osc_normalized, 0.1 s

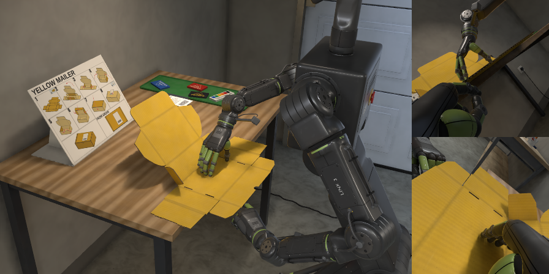R 378 -46 815, 1 3 -100, 12 99 3, 96, tips 15 -12 122, 21 106 124, 4 107 125, -13 107 121, -28 103 103. L 214 108 729, 52 -44 -73, -56 47 -68, 0, tips 33 -78 94, 28 -110 121, 5 -40 64, -10 -37 59, -22 -37 55. Base. Camera -176 1158 1655, 39 -78 -48, -89 -45 1

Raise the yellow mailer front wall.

[0.001, 0.002, 0.000, 0.000, 0.000, 0.000, -0.84, 0.000, 0.000, 0.000, 0.000, 0.000, 0.000, 0.000, 0.000, 0.000, 0.000, 0.000, 0.000, 0.000, 0.000, 0.000, -0.015, -0.003, 0.077, -0.003, 0.005, 0.028, 1.00, 0.000, 0.000, 0.000, 0.000, 0.000, 0.000, 0.000, 0.000, 0.000, 0.000, 0.000, 0.000, 0.000, 0.000, 0.000, 0.000, 0.000, 0.000]
